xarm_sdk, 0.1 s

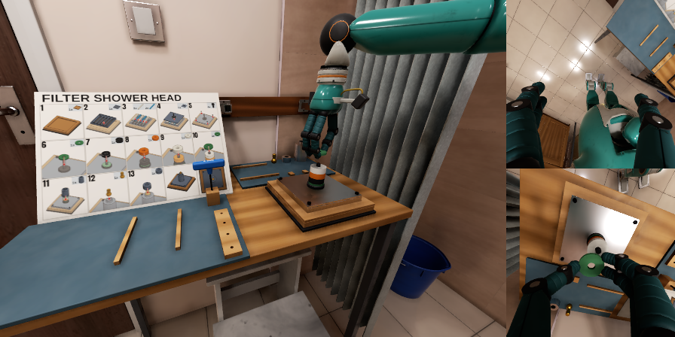R 307 -517 133, 3 1 -100, 21 98 1, 29, tips 0 -23 145, 12 23 147, -12 23 147. L 341 184 391, 0 -7 -100, 4 -100 7, 126, tips 0 75 145, 12 -74 147, -12 -74 147. Base. Head -52 22. Camera 165 -73 257, 58 -73 -37, -78 -62 0
right.set_servo_cartesian([307.2, -517.0, 132.8, 179.2, 1.4, 168.0])
right.set_gripper_position(196)
right.move_thumb(0.0, -23.2, 145.4)
right.move_index(11.5, 23.3, 146.6)
right.move_middle(-11.5, 22.7, 146.5)
left.set_servo_cartesian([341.3, 184.1, 391.3, 175.8, 0.0, 2.4])
left.set_gripper_position(850)
left.move_thumb(0.0, 75.1, 145.4)
left.move_index(11.5, -74.0, 146.6)
left.move_middle(-11.5, -74.0, 146.6)
base.move(0.0, 0.0, 0.0)
head.move(-51.6, 21.9)

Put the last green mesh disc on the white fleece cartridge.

right.set_servo_cartesian([297.9, -503.8, 122.8, 179.3, 0.7, 167.5])
right.set_gripper_position(99)
right.move_thumb(0.0, -15.4, 143.4)
right.move_index(11.5, 17.0, 145.2)
right.move_middle(-11.5, 16.9, 145.5)
left.set_servo_cartesian([341.6, 183.9, 389.1, 175.8, 0.3, 2.5])
base.move(0.0, -0.1, 0.0)
